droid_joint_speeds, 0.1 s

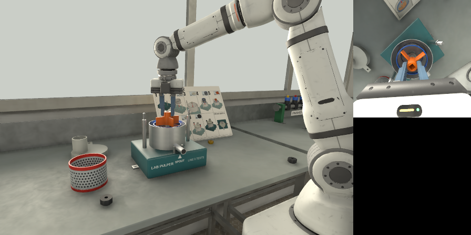R joints -32 14 95 -5 70 -110, 495 252 193, 7 -5 -100, -58 -81 0, 26. Torso joints 407. Camera -162 568 332, 86 -46 -21, -47 -88 2

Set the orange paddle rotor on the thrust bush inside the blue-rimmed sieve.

[0.00, 0.00, 0.00, 0.00, -0.01, 0.00, 0.82, 0.000]
